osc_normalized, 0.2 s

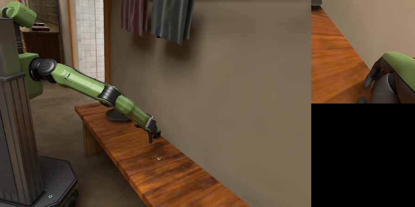R 283 -688 52, 12 0 -99, 97 -22 12, 8, tips 18 30 106, 18 64 107, 6 43 74, -10 40 65. Camera -913 -886 796, 92 15 -37, 19 -98 7

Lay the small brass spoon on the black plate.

[-0.331, -0.121, -0.016, 0.028, 0.095, -0.012, 0.79, 0.000, 0.000, 0.000, 0.000, 0.000, 0.000, 0.000, 0.000, 0.000, 0.000, 0.000, 0.000]
